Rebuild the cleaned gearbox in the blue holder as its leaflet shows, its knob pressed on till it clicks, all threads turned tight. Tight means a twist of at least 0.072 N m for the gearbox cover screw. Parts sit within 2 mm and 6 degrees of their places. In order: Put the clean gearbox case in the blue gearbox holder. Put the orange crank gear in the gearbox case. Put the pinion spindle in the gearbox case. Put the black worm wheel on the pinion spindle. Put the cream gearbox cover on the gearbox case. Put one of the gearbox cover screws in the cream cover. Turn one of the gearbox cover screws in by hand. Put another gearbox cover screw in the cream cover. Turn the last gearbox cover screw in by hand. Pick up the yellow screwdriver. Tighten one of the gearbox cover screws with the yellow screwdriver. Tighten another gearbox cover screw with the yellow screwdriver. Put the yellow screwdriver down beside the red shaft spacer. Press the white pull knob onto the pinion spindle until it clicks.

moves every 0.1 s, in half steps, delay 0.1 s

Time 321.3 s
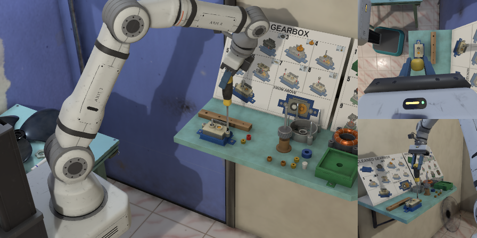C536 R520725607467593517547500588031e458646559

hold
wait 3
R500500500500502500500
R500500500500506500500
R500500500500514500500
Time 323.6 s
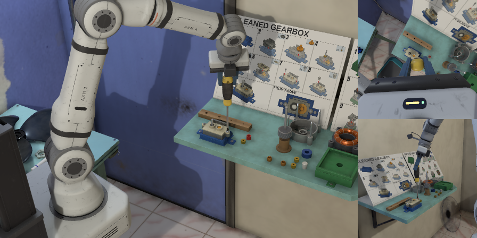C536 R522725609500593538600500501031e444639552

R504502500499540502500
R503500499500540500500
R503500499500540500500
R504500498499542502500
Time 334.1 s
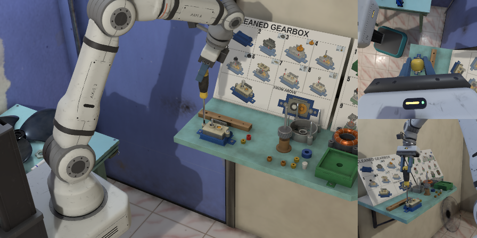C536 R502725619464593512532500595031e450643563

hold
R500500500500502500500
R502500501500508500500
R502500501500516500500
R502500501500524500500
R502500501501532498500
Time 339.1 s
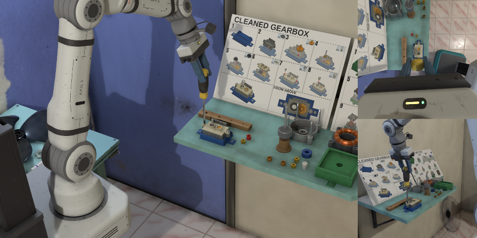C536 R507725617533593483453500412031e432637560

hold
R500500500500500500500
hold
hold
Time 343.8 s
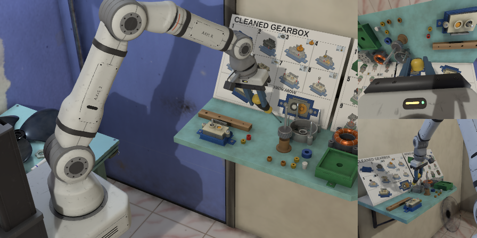C536 R546745607530595511420519557031e456646561

R483538465482504511500
R482548460477504517500
R484556459476506518500
R487558463478506518500
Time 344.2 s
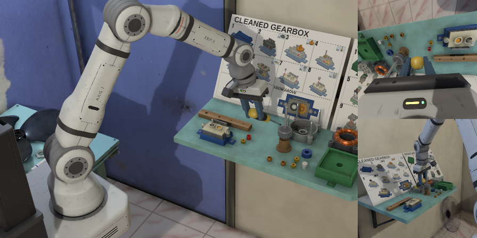C536 R543753599523597499420519557032e459647562

R488558468484504512500
R493560473492500507500
R495558476495500504500
R499556478
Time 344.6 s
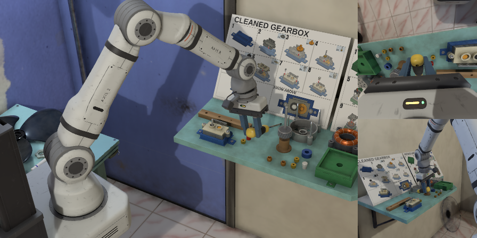C536 R541765593517598490420519557032e465651565

R502546485
R502538489
R501524494
R502518497
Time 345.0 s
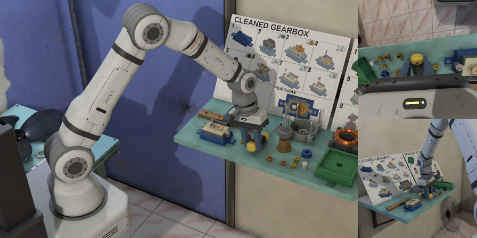C536 R541774590516598490420519557032e469655565

R501510498
hold
hold
hold
R500500500497500501510
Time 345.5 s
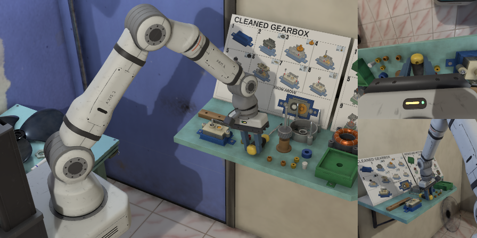C536 R541776590516598490420519557031e471656566

R500500500497500501508
hold
hold
hold
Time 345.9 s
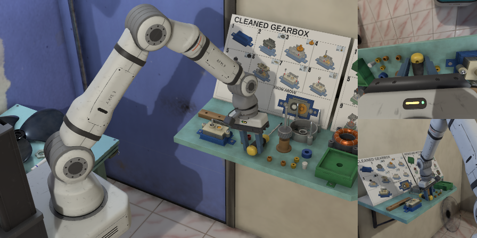C536 R541776590516598489420519557039e471656566

hold
R497484501
R496468502
R495452504502496501500
R500446500502490501489
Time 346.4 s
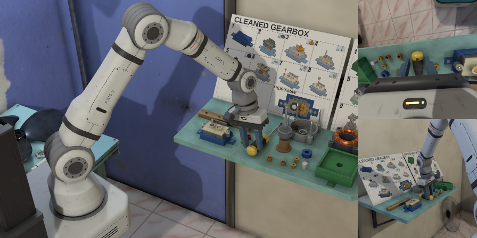C536 R541772590516598489420519557039e469655566

R523456488503464502500
R547472474503436506500
R567490464502416508500
R574498459501406510500
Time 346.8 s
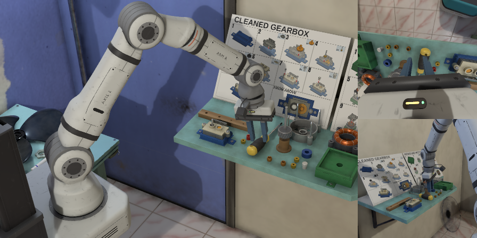C536 R547764587515599495406516529028e467652561

R575504458500402512500
R580506456500398512500
R580512456498398512500
R576516456494400510500
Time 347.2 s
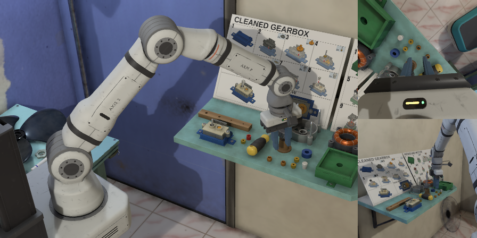C536 R563765578507600503408508461028e479660556

R566522462493412508500
R554524471495428504500
R534524480496454502500
R518522489497478501500
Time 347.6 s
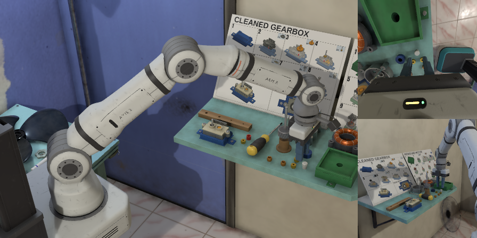C536 R576769571500600501445501417028e492673554

R505516496498492499500
hold
hold
hold
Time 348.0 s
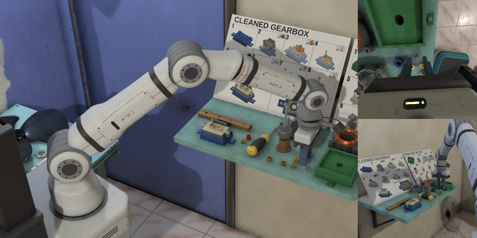C536 R577772570500600500450500413028e494676554

hold
R500510500
R501518498
R501524498
R501520498
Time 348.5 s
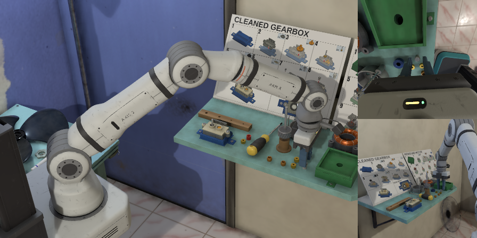C536 R577774570500600500450500414028e494677554

R500512500
hold
hold
R500500500500500500472
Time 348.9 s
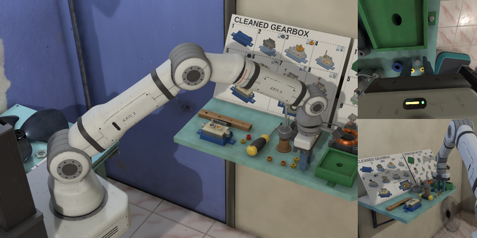C536 R577776570500600500450500414028e495678554

hold
hold
R498498499
hold
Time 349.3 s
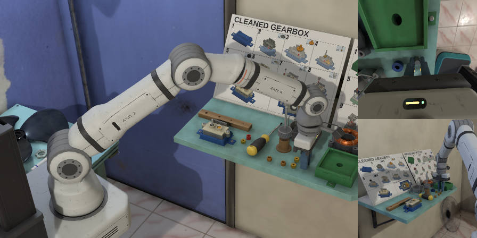C536 R578776570500600500450500414015e495678554

hold
R500500500
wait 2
R497486501
R493472500
R472454500
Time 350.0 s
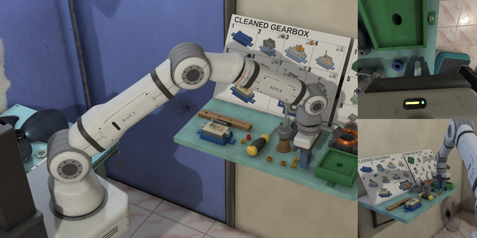C536 R577775570500600500450500414015e495678554

R450446503
R427444507
R412450509
R402458513
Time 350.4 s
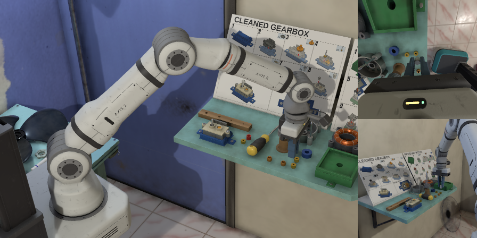C536 R566764571501600500450500414015e486667553

R401464517
R403468525
R405472533
R408474544
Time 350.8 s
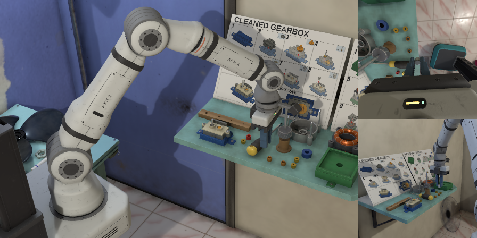C536 R543757576501600500450500414015e467650554

R412478553
R419480564
R427484576
R434486582
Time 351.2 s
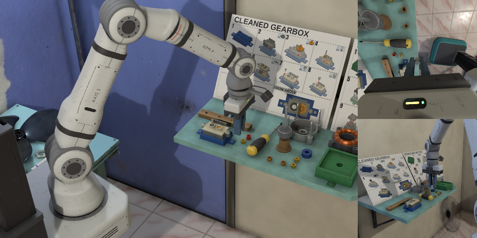C536 R528753587501600500450500414015e457645556

R441492586
R449494586
R455498583
R465502570
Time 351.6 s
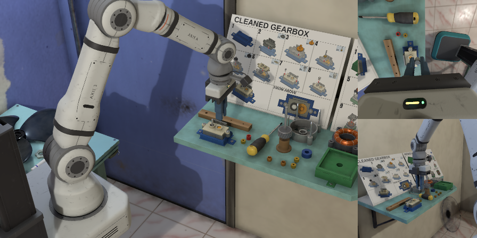C536 R516751604500600500450500414015e450643561

R474508554
R484512532
R492514514
R498510503
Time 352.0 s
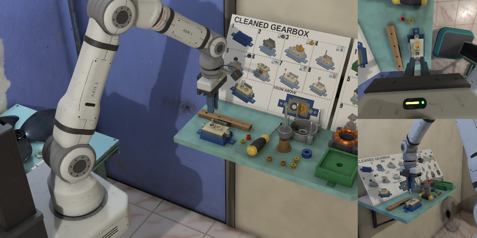C536 R511753614500600500450500414015e449644566

hold
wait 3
R500500500
R500502500
R500506500
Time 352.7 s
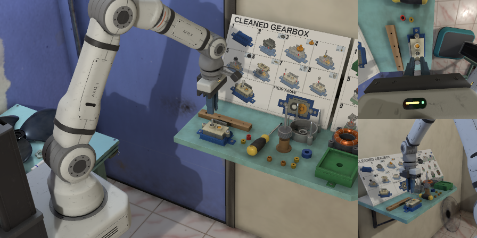C536 R511754614500600500450500414015e450644567

R500508500
R498510499
R498510499
R500510500
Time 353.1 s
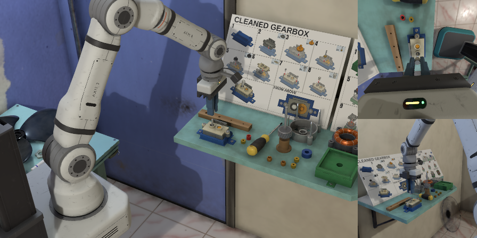C536 R511756614500600500450500414015e450645567

R500510500
R500510500
R500510500
R500510500
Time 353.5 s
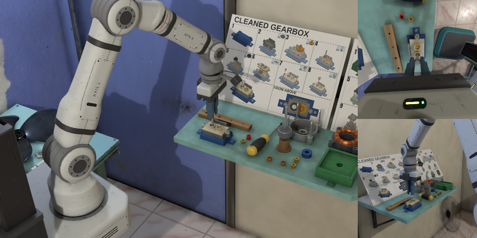C536 R511758614500600500450500414015e451645568

R500510500
R498510499
R498510499
R500510500
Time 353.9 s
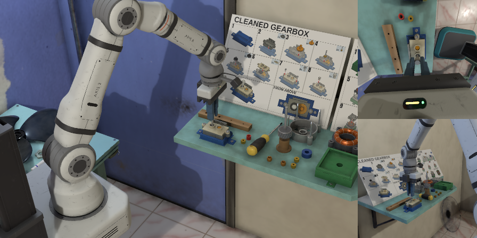C536 R511760614500600500450500414015e452646568

R500508500
R500506500
R500504500
R500504500
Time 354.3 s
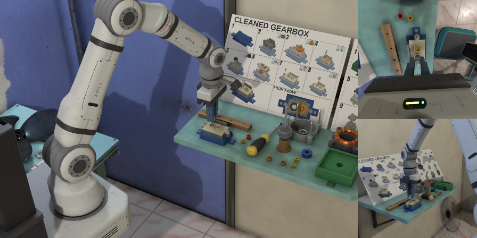C536 R511762614500600500450500414015e453647569

hold
R500500500
hold
hold
hold
